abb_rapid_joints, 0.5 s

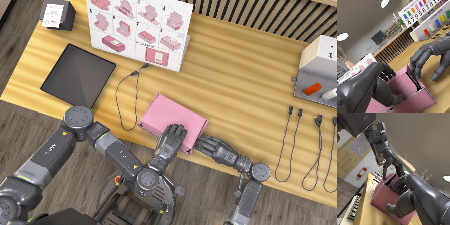R joints 30 27 -17 66 121 -89 -91, 449 -139 922, -4 80 -60, -4 60 80, 40, tips 15 19 124, 21 74 125, 4 74 125, -12 75 122, -27 77 109. L joints 62 11 -89 115 -3 -105 88, 434 -48 971, 46 0 -89, -89 -1 -46, 54, tips 15 -12 125, 21 -81 125, 4 -81 125, -13 -79 122, -28 -81 109. Torso joints 343. Base. Camera 333 -74 1823, 19 12 -97, 50 -86 -1
T_ROB_R: MoveAbsJ [29.5,26.5,-17.2,66.3,121.0,-89.4,-90.5], vmax, fine, tool0;
T_ROB_R: g_MoveTo 40.2;
T_ROB_R: Set_thumb [15.4,19.1,123.9];
T_ROB_R: Set_index [21.2,74.3,125.0];
T_ROB_R: Set_middle [4.0,74.3,125.2];
T_ROB_R: Set_ring [-12.5,74.9,121.6];
T_ROB_R: Set_little [-27.0,77.2,109.3];
T_ROB_L: MoveAbsJ [61.5,10.8,-88.8,115.0,-3.1,-104.5,88.3], vmax, fine, tool0;
T_ROB_L: g_MoveTo 54.2;
T_ROB_L: Set_thumb [15.4,-11.6,124.7];
T_ROB_L: Set_index [21.4,-80.6,125.4];
T_ROB_L: Set_middle [4.0,-80.9,125.1];
T_ROB_L: Set_ring [-12.8,-79.1,121.5];
T_ROB_L: Set_little [-27.7,-81.3,109.5];
Set_torso [342.6];
Set_base [0.0,0.0,0.0];

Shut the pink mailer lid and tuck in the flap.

T_ROB_R: MoveAbsJ [30.0,28.7,-16.3,68.9,121.6,-89.9,-86.7], vmax, fine, tool0;
T_ROB_R: g_MoveTo 33.3;
T_ROB_R: Set_thumb [15.5,19.0,123.9];
T_ROB_R: Set_index [21.4,74.1,124.7];
T_ROB_R: Set_middle [4.1,61.3,121.4];
T_ROB_R: Set_ring [-12.5,74.5,121.6];
T_ROB_R: Set_little [-27.1,77.4,109.4];
T_ROB_L: MoveAbsJ [59.6,12.8,-90.1,118.3,-2.4,-105.9,89.5], vmax, fine, tool0;
T_ROB_L: g_MoveTo 59.2;
T_ROB_L: Set_thumb [14.6,-10.0,124.7];
T_ROB_L: Set_index [20.3,-84.5,125.5];
T_ROB_L: Set_middle [4.0,-84.8,125.5];
T_ROB_L: Set_ring [-12.8,-84.1,121.5];
T_ROB_L: Set_little [-27.8,-86.2,109.5];
Set_base [-0.1,0.0,0.0];
